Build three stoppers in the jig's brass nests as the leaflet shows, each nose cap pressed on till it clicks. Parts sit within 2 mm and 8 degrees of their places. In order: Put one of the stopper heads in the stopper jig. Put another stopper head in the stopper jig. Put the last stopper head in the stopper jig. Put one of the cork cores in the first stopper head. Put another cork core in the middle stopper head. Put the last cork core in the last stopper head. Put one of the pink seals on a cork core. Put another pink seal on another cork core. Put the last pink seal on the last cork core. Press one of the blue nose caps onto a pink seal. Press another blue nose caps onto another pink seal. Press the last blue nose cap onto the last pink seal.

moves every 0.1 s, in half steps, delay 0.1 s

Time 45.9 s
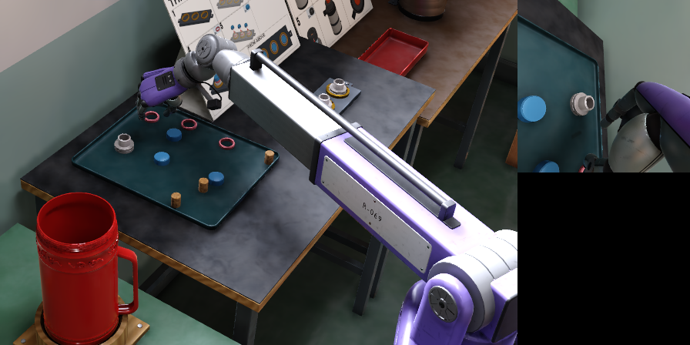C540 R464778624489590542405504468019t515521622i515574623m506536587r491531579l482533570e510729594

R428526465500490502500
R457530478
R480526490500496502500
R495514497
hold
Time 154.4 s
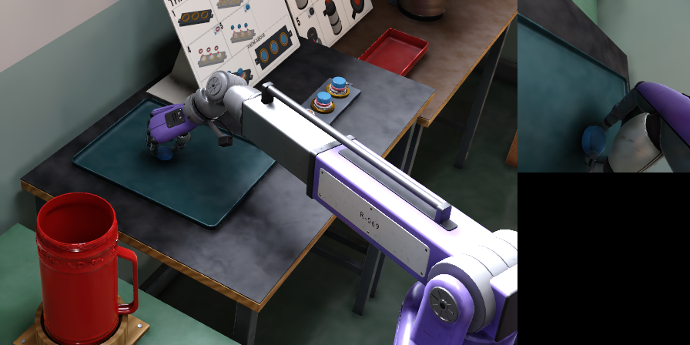C540 R477786612490591541405503470011t515525622i515567623m506534582r492531574l483531566e523736582

R577448538500512500500t501512497m500499496r500499496
R592464545500512500500i502489498m500499496r500499496l501499496
R597478548500512500500m500499496r500499496
R600488552500512500500m500499496r500499496l501500497
R599494550500512500500m500499496r500499496
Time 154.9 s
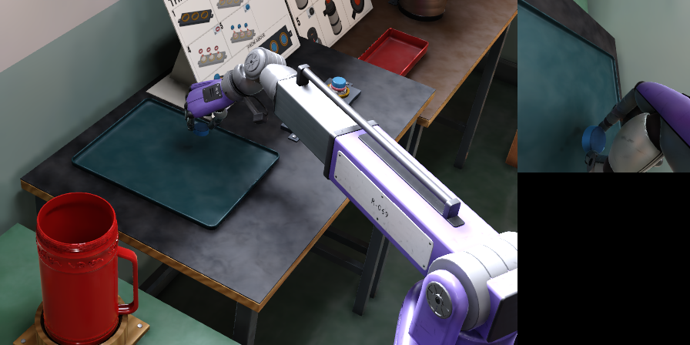C540 R502778624494591542402503481010t515525622i516567623m507533576r492529568l484530560e541729589

R599498550500512500500m500499496r500499496
R599498550500512498500m500500496r499500496l500501499
R600500552502512498500
R600498552502514498500
R599498550500514500500m500500498r500500497l500501499
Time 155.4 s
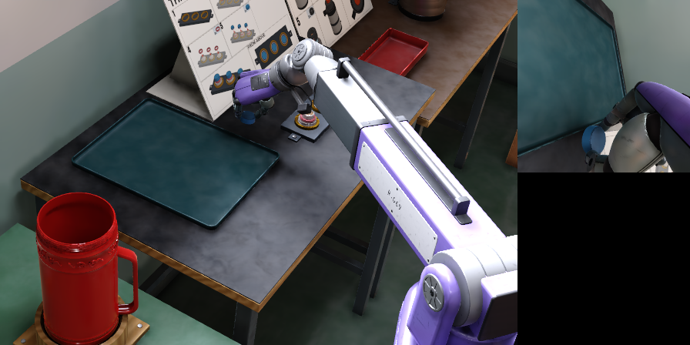C540 R527778638499591542400503492010t515525622i516567623m507532571r492529565l483531558e561729597

R599498550500512500500
R601500550500512500500
R599500550500512498500
R588506544502512498500
R570512537502510498500
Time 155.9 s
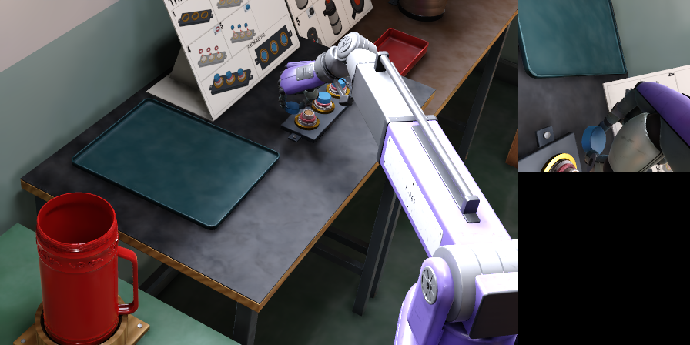C540 R551779650503591542400503502010t515525622i516567623m507532570r492529564l483531556e580730606

R545518522
R525516512500504500500
R509510502
hold
hold
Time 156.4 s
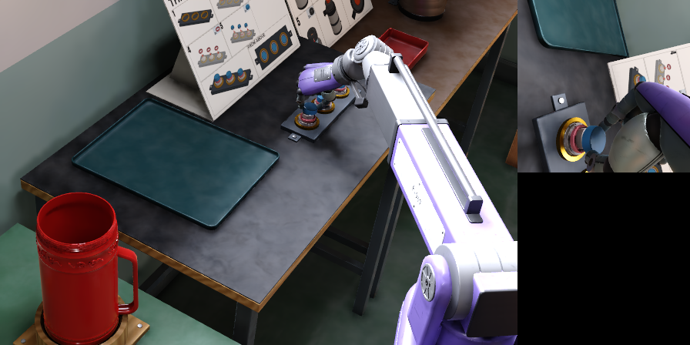C540 R556782652504591542400503504010t515525622i516567623m507532570r492529564l483531556e585733609

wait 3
R498498498
hold
Rt502512497i501489498
hold
hold
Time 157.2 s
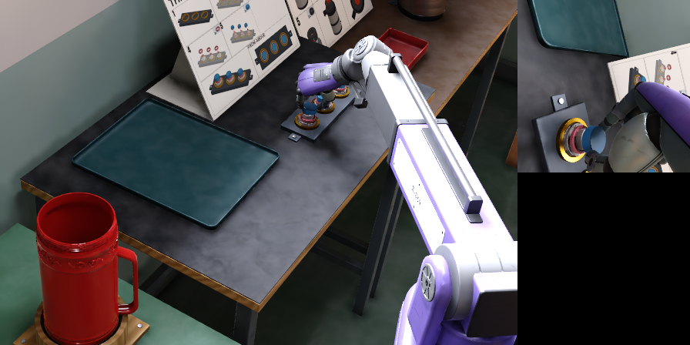C540 R556782652504591542400503504010t516525622i515567623m507532570r492529564l483531556e585733609

R498500498499500496500
R496502499498500488500
R496504499498500488500
R498506498498500492500
R500510500
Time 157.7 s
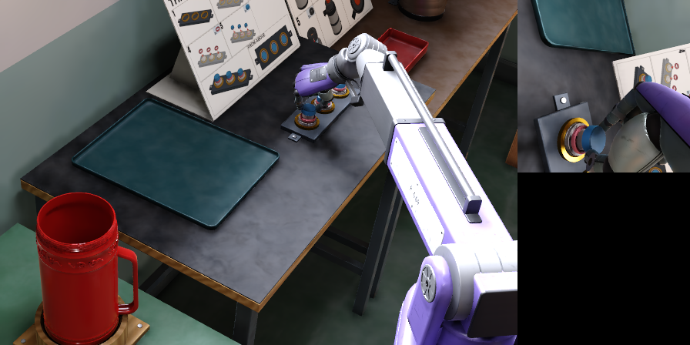C540 R555783652510591541400509504010t516525622i515568623m507532570r492529564l483531556e582732609

R500510500
R500508498
hold
R500500498
hold
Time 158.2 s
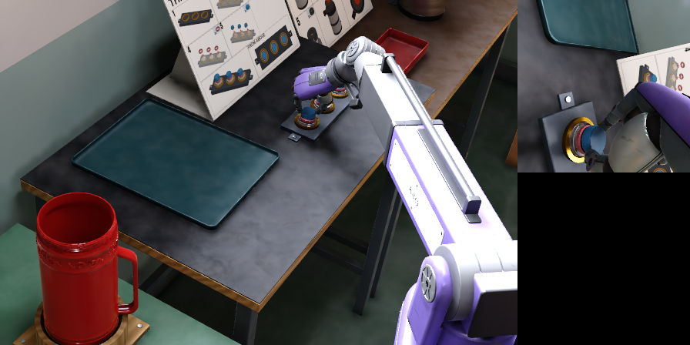C540 R555785652510591541401509504010t516525622i515568623m507532570r492529564l483531556e582734610

hold
Rt501520494i503479495m500500502r500501500l501500502
R500500498t503531487i505468489
R500504498t503534485i506465487m500500501
R500506498t504535484i506465486r499500498l501500501
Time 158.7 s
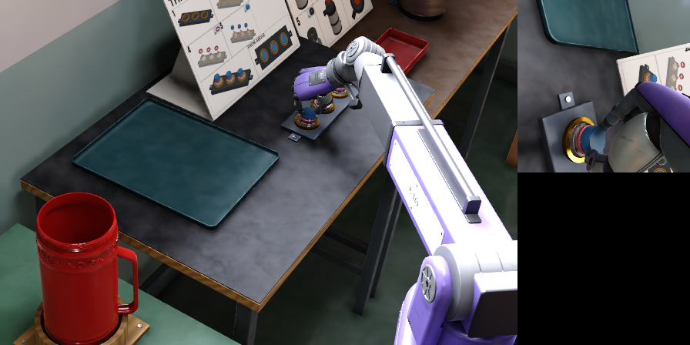C540 R555785652510591541401509504008t515526621i517567623m507532571r492529565l483531557e582734610

R500510498t505534485i505464486m500500499l501500500
R500514500
R500516500t507534485m500500499r500500498
R500520500
R500520500
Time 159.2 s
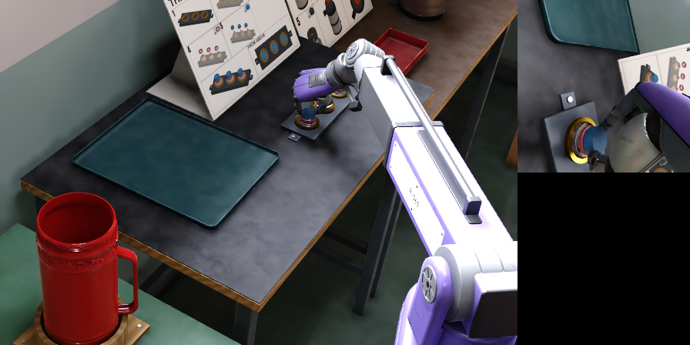C540 R555786652510591541401509504008t512526621i515567623m507532570r492529564l483531557e582735609

Rt507534485
hold
hold
R500512502t504518494i503481495r500500499
R500506502t501500500i500501500r499500500l499500500
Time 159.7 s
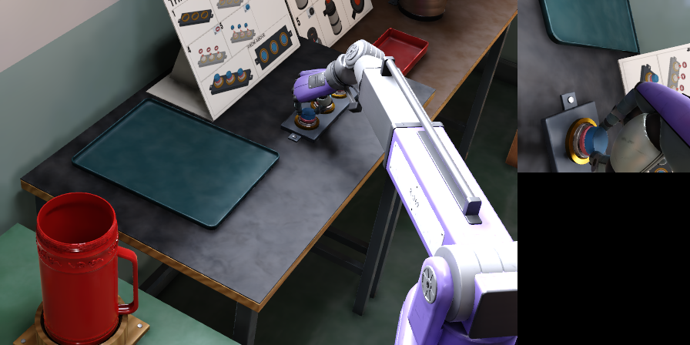C540 R555786652510591541401509504008t510526621i515567623m507532570r492529564l483531557e582735609

R500502502t501499500r499500500l499500500
R500496502i500501500r500500499l501500500
R500494502t501500500r501500500l501500500
Rt501499500i500501500
Rt501496500i500504500m500500501r500500501l500500501
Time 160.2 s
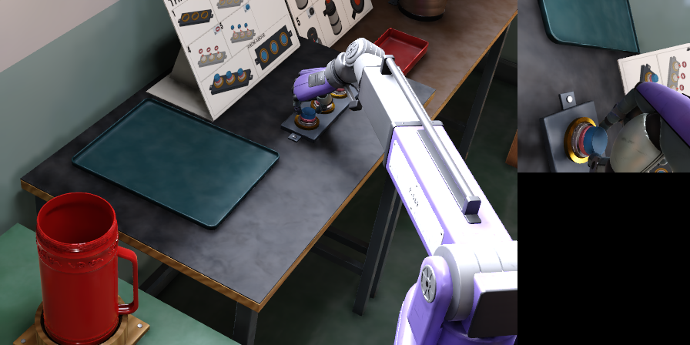C540 R555786653510591541401509504012t511524621i515569623m507532570r493529564l483531556e582734610

Rt502492500i500510500m500500503r499501507l500499505
Rt503490500i500512500m500502511r499500506l500501509
R500496498t503491501i500510500m500501508l500500506
R500488498t502495501i500505500m499503509r500501503l500501505
R500474498m499503508r500501503
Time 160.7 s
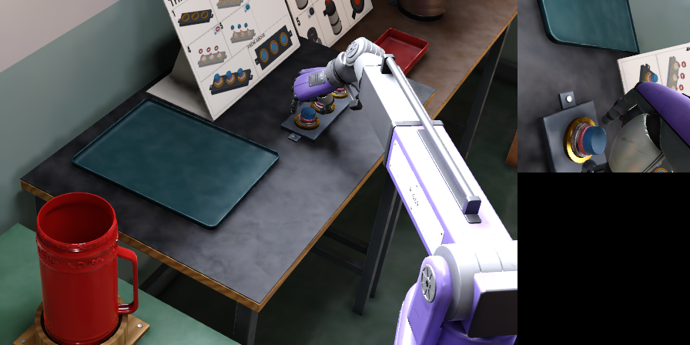C540 R555785652510591541401509504030t515513622i515583623m507534580r492529571l482531563e582734610

R501458496r500501503
R502444491m500501503r499501503l500501502
R504434481m500501502r499501503l500501502
R508430468r500501503l500501502
R511434453l500501502
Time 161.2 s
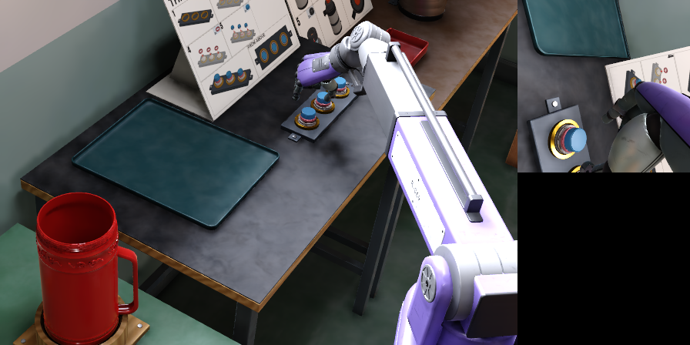C540 R556772649510591541401509504032t515512622i515583623m506536586r491531576l482532567e583722606

R514442446r500500502l500500504
R513458453
R510470466
R504486481
hold
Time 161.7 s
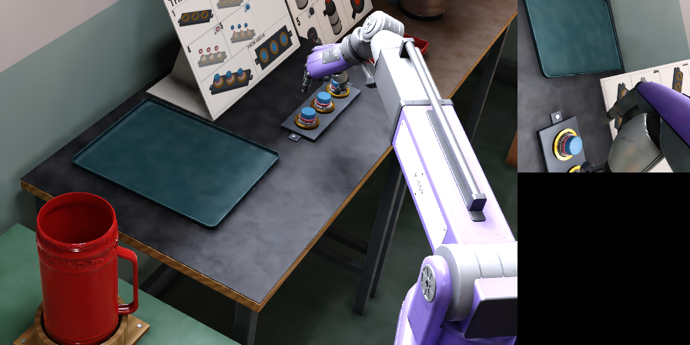C540 R559762639510591541401509504032t515512622i515583623m506537587r491531579l482532570e585714596

hold
hold
hold
hold
hold
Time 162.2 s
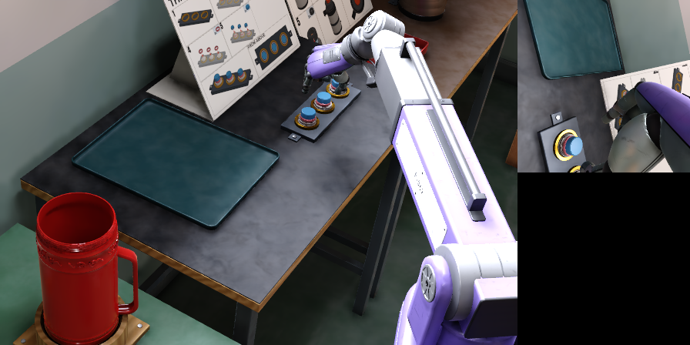C540 R559762639510591541401509504032t515512622i515583623m506537587r491531579l482532570e585714597

hold
hold
hold
hold
hold
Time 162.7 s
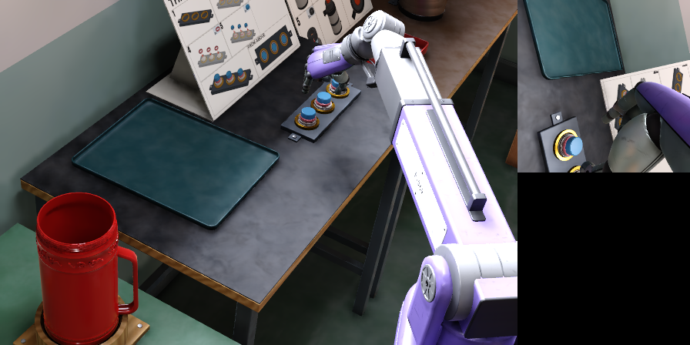C540 R559762639510591541401509504032t515512622i515583623m506537587r491531579l482532570e585714597

done
